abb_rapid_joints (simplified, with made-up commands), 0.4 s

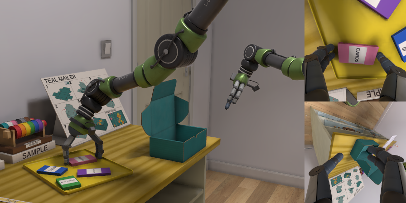R joints 7 8 92 17 -80 -141, 528 -152 156, -16 66 -73, -75 40 53, 59, tips 0 -39 146, 12 38 147, -12 38 147. L joints 23 32 38 -42 -59 -95, 577 496 21, 0 -2 -100, 1 100 -2, 101, tips 0 61 145, 12 -58 146, -12 -58 147. Torso joints 801. Base. Camera -614 987 478, 82 -54 -20, -55 -84 1
T_ROB_R: MoveAbsJ [6.9,7.7,92.1,17.2,-80.4,-140.5], v10, fine, tool0;
T_ROB_R: g_MoveTo 59.2;
T_ROB_R: Set_thumb [0.0,-38.5,146.0];
T_ROB_R: Set_index [11.5,37.9,146.6];
T_ROB_R: Set_middle [-11.5,37.6,146.7];
T_ROB_L: MoveAbsJ [22.9,31.6,37.8,-41.8,-59.3,-94.6], v10, fine, tool0;
T_ROB_L: g_MoveTo 101.4;
T_ROB_L: Set_thumb [0.0,60.8,145.1];
T_ROB_L: Set_index [11.5,-57.6,146.3];
T_ROB_L: Set_middle [-11.5,-57.8,146.6];
Set_torso [801.1];
Set_base [0.0,0.0,0.0];

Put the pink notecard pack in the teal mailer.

T_ROB_R: g_MoveTo 59.6;
T_ROB_R: Set_thumb [0.0,-38.8,146.0];
T_ROB_R: Set_index [11.5,38.3,146.7];
T_ROB_R: Set_middle [-11.5,38.0,146.8];
T_ROB_L: MoveAbsJ [22.2,31.0,38.2,-43.5,-59.4,-93.0], v20, fine, tool0;
T_ROB_L: g_MoveTo 99.9;
T_ROB_L: Set_thumb [0.0,59.0,145.4];
T_ROB_L: Set_index [11.5,-57.2,146.8];
T_ROB_L: Set_middle [-11.5,-57.9,146.5];
